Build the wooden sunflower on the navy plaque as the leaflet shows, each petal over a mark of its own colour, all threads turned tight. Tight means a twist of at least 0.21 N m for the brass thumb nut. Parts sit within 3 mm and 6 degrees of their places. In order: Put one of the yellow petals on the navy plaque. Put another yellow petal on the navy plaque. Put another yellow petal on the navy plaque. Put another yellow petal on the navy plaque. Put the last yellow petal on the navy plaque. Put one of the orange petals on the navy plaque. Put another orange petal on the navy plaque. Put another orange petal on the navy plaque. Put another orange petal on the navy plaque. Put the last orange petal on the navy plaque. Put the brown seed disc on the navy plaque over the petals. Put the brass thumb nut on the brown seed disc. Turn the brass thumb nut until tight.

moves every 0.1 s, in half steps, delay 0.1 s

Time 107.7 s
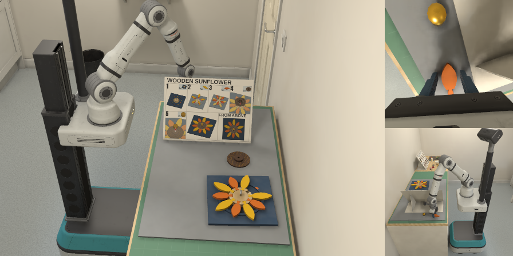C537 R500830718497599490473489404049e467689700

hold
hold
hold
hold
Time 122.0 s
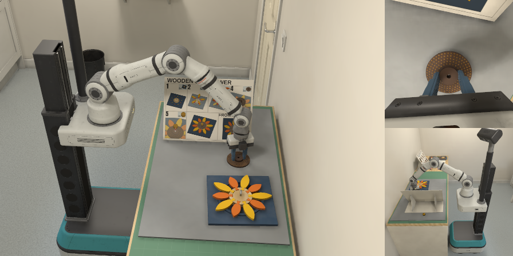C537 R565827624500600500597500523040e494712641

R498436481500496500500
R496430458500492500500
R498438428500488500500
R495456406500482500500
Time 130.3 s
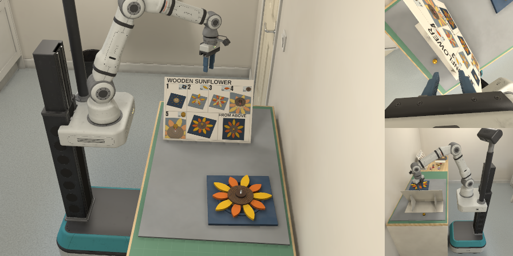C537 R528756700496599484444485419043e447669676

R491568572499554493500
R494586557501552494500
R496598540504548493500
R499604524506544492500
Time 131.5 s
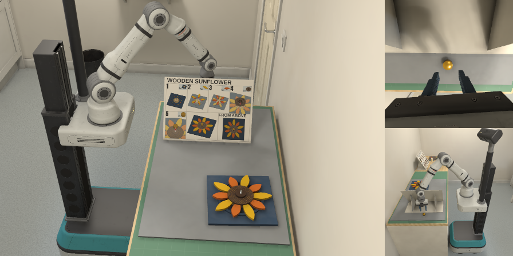C537 R528815713499600499400499494043e471687689

R501522498
R500514500
R500510500
hold
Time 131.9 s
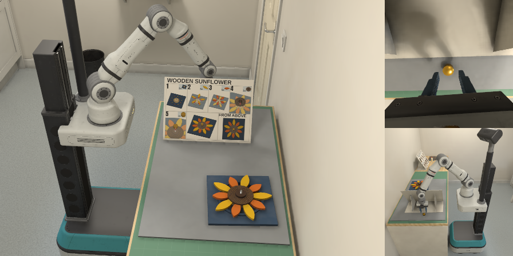C537 R528821712500600500400500497043e474690689

R500500500
hold
hold
R500508500500512500500
R501516503500524500500
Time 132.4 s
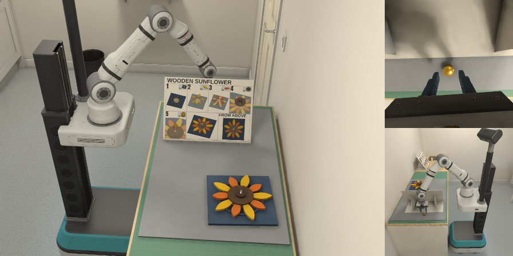C537 R528821712500600500400500500043e475690689

R501520503502530501500
R502522501502528501500
R500530500500518500500
R500534500
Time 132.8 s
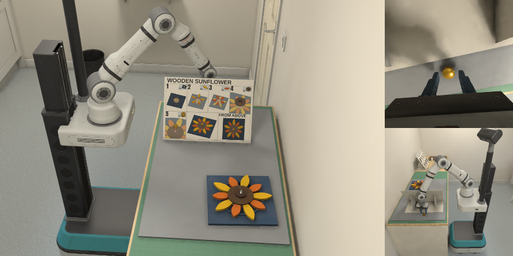C537 R528826712500600501402500518043e477693690

R498524499
hold
hold
R500500500500500500477
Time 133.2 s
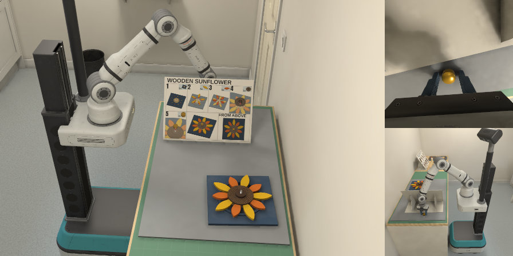C537 R528830712500600500402500519043e479695691

hold
hold
hold
hold
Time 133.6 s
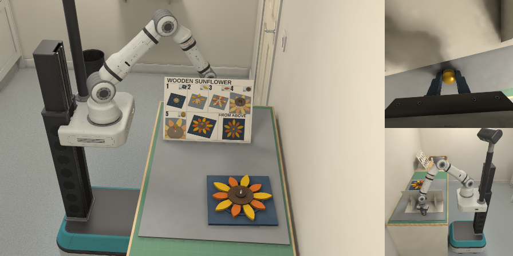C537 R528830712500600500402500519029e479696691

hold
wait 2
R500480500
R499462502
R501458503498498499500
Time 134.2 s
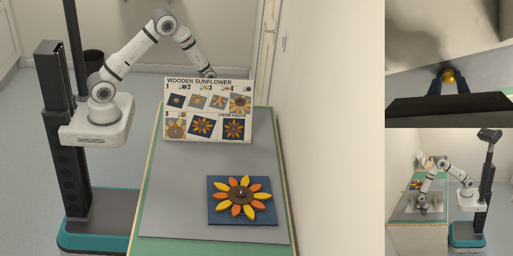C537 R528826712500600500402500519029e477693690

R502462505496494500500
R505444513488486501500
R506420519481478502500
R507402521477474502500
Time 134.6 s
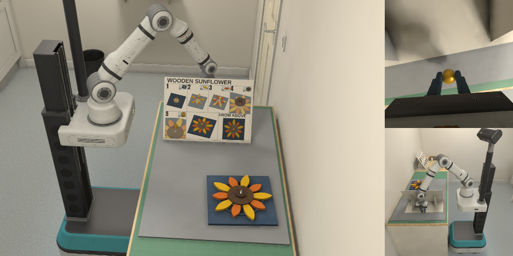C537 R529817714500600494401500512029e474690691

R511398519476470504500
R511394514478468505500
R512392508481468506500
R510392498486466506500
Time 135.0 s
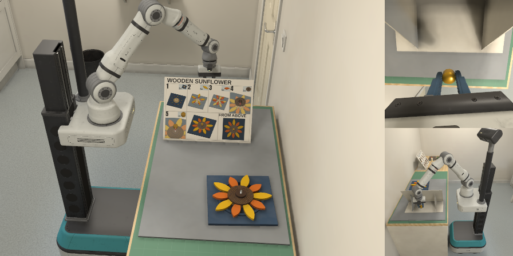C537 R531795717501598478401499490029e465684693

R511392487491466509500
R510394476496466509500
R510398462502464510500
R510408449506462510500
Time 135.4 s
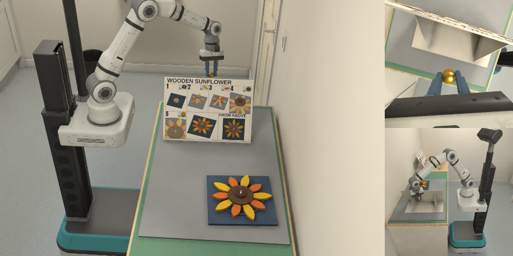C537 R533772714502596473407492465029e459679690

R509418436509460509500
R509436422511458510500
R508452412511456510500
R507474403509452509500
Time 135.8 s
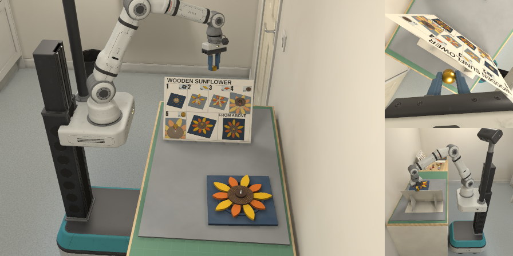C537 R535755697501598482425489435029e451671678

R507494399507450508500
R508514397505450507500
R510526398504450506500
R509536400501452507500
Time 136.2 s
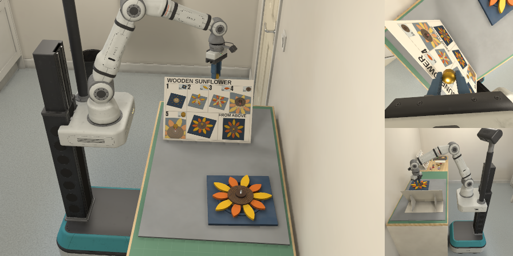C537 R537757675501599487454489412029e450670669

R510542402499452506500
R512546403499452506500
R514548404500452504500
R516548405500454504500
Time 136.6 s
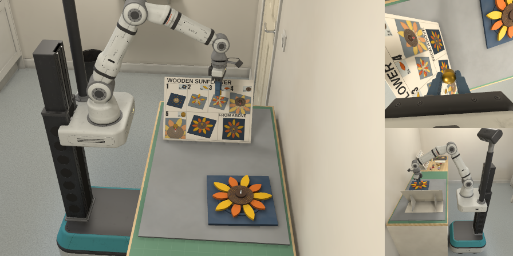C537 R540767655501599488487488402029e455672662

R515548407500454504500
R516548408500452504500
R519548407502452505500
R524546407502452505500
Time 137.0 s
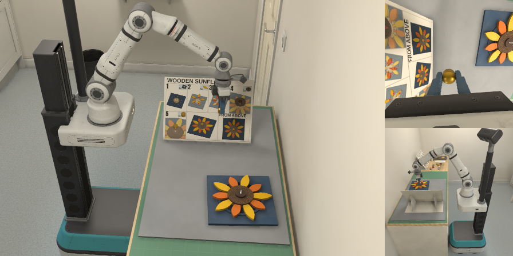C537 R544776638501599489518489402029e460675656

R524546405502452505500
R524544405503452504500
R524544407503452504500
R524542407504452502500
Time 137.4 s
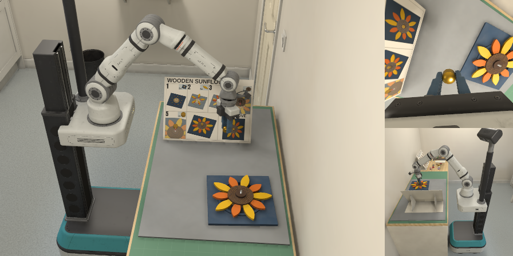C537 R550787615500600492555494416029e471685643

R524542407504452502500
R523542404504452502500
R524542405504452502500
R524540405502452501500
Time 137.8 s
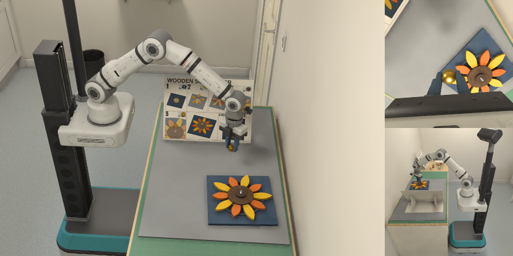C537 R555796595500600496580498440029e479697631

R523540404502452501500
R521540403502452501500
R521540403502452501500
R519540411503454499500
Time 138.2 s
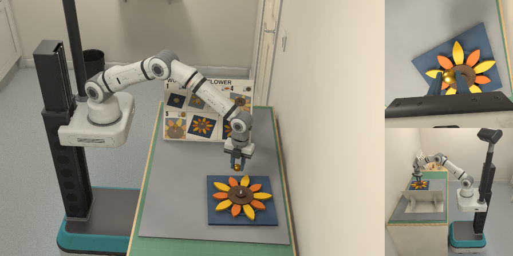C537 R560805575500600498596500472029e485713618

R517538421503460499500
R511532445500472500500
R506524470500486500500
R504512488500494500500
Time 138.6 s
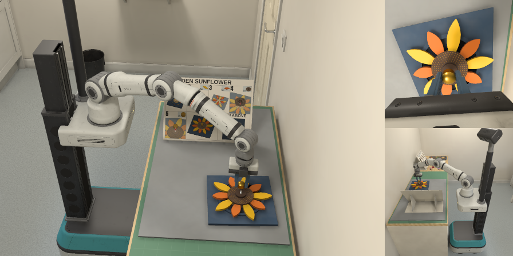C537 R563812562499600500600500493029e488727611

R502506496
R500504500
R499504502
hold
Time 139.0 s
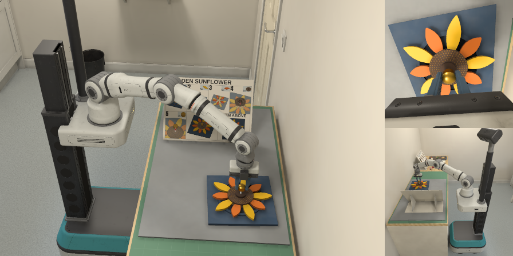C537 R563813562499600500600501494029e488729610

hold
hold
R500504500501500498500
R497508501
R497510501
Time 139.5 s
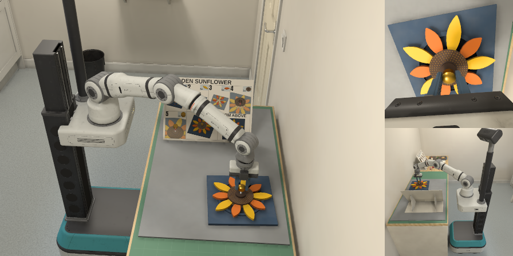C537 R563814562500600500600500494029e488729610

R500506500
R500508500
R500508500
hold
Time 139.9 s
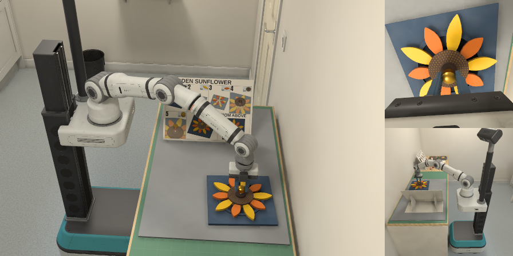C537 R563816562500600500600500494029e488730610

hold
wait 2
R498502499
R498504499
R500508500
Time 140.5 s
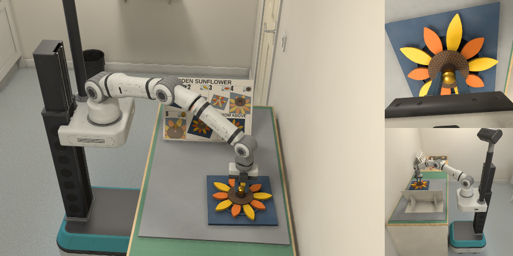C537 R563817562500600500600500494029e488730610

R500508500500508500500
R500504500500546500500
R500504500500588500500
R500504500500608500500
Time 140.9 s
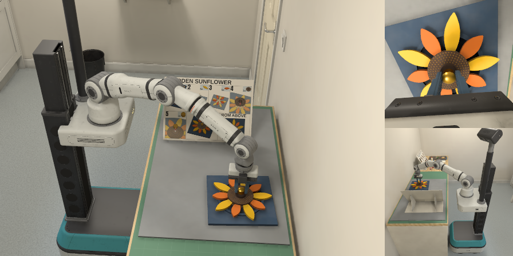C537 R563817562500600500598500481029e488731610

R500504500500614500500
R500504500500614500500
R501504498500614500500
R501504498502614501500
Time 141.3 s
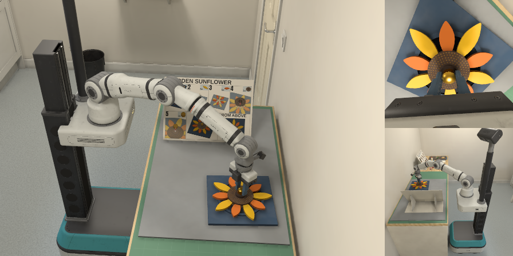C537 R563818562500600499554499416029e488730610

R501504498502614501500
R501504498500616500500
R501504498500616500500
R501504498500614500500
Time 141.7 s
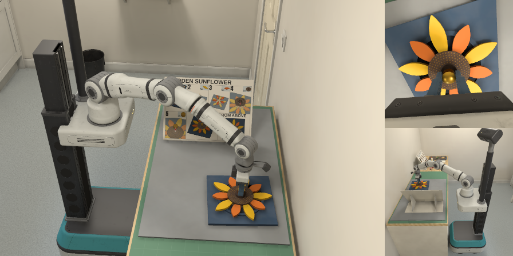C537 R563818562500600499474499403029e489731610

R501504498500614500500
R501504498502614501500
R499504497502614501500
R499504497500614500500
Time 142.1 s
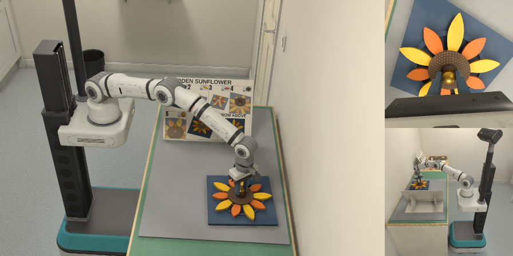C537 R563818562500600500411500454029e489731610

R499504497500614500500
R499504497500616500500
R498504499500616500500
R498504499500614500500
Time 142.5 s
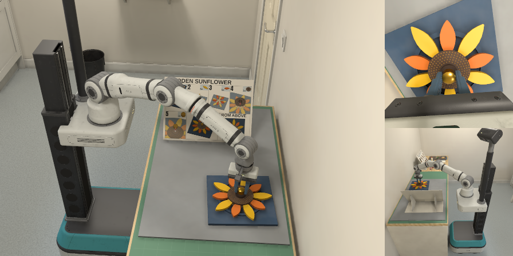C537 R563818562500600500410500544029e489731610

R498504499502614501500
R498504499502614501500
R498504499502614501500
R498504499502614501500
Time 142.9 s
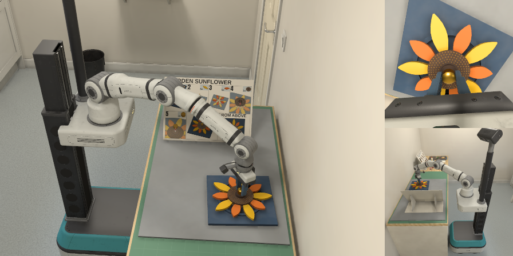C537 R563818562500600500462500593029e488731610

R498504499502608501500
R498504499502570501500
hold
hold
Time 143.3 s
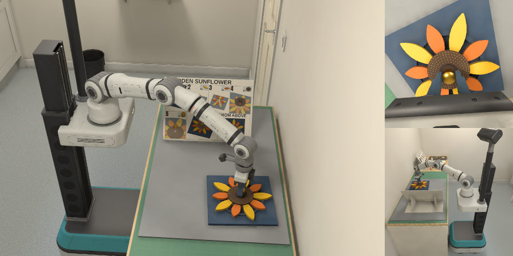C537 R563818562500600500531500595029e488731610

hold
R498504499500500500510
R498504499500500500507
hold
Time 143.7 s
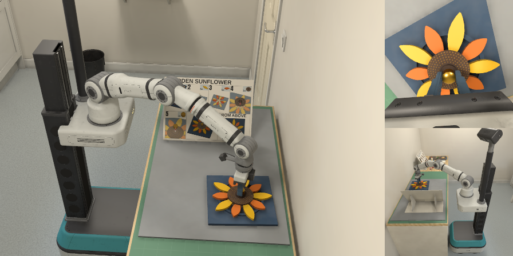C537 R563818562500600500533500594037e488731610

hold
R500498500500476500500
R500500500500432500500
R500500500500400500500
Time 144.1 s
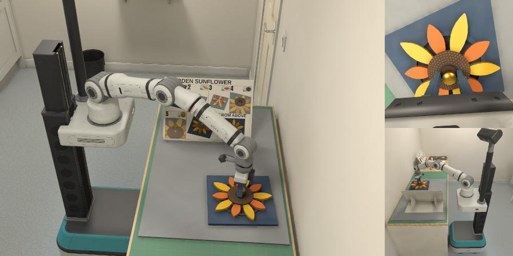C537 R563818562500600500511500599036e488731610

R500498500500390500500
R500498500500388500500
R500500500500388500500
R500500500500388500500
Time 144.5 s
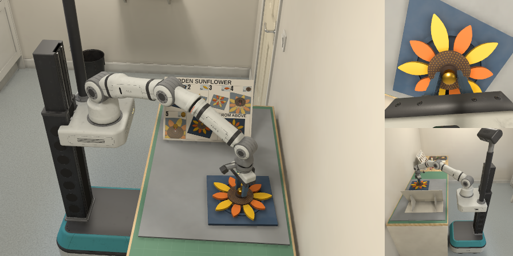C537 R563818562500600500436500576036e489731610

R500500500500388500500
R499500502500386500500
R499498502500386500500
R500498500500388500500
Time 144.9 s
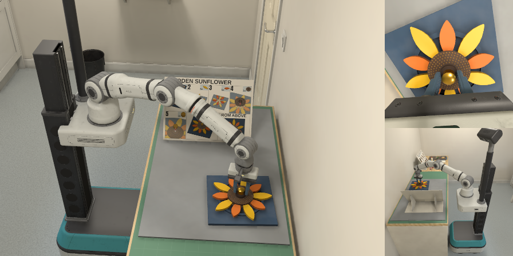C537 R563818562500600500401500514036e489731610

R500498500500388500500
R500500500500388500500
R500500500500388500500
R500500500500388500500
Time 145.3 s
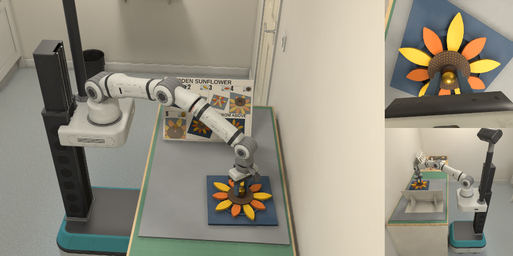C537 R563818562500600500429500430036e489731610

R500498500500388500500
R500498500500388500500
R500498500500388500500
R500500500500388500500
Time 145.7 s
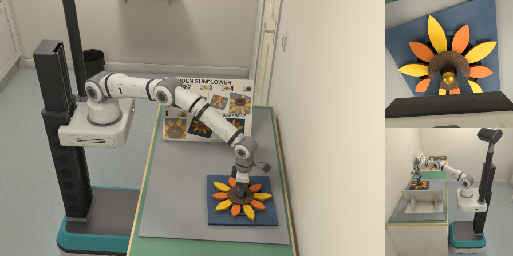C537 R563818562500600500503500400036e489731610

R500500500498388499500
R500498500498388499500
R500498500500388500500
R500498500500388500500
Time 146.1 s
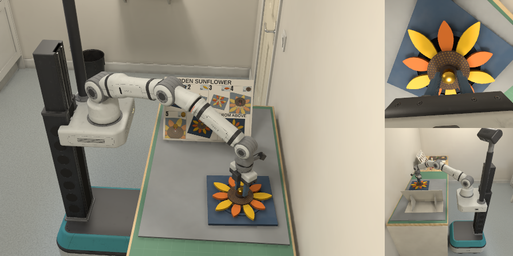C537 R563818562500600500575500434036e489731610

R498500499500388500500
R500498500500388500500
R500500500500388500500
R500500500501388498500
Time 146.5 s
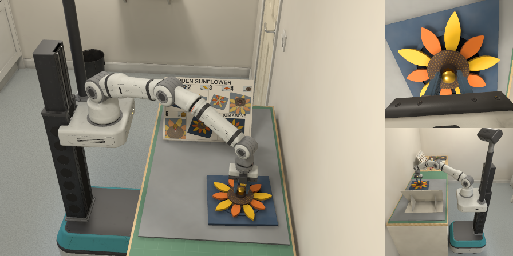C537 R563818562500600500599500510036e489731610

R500498500501388498500
R500498500500412500500
R500500500500454500500
hold
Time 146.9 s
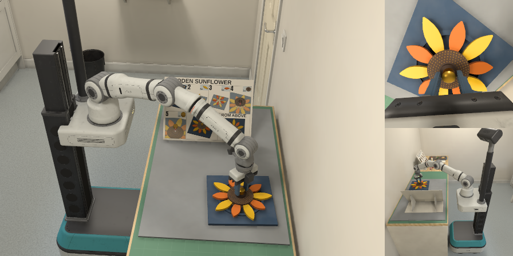C537 R563818562500600500576500565036e489731610

hold
R498498499500502500485
R500500500
hold
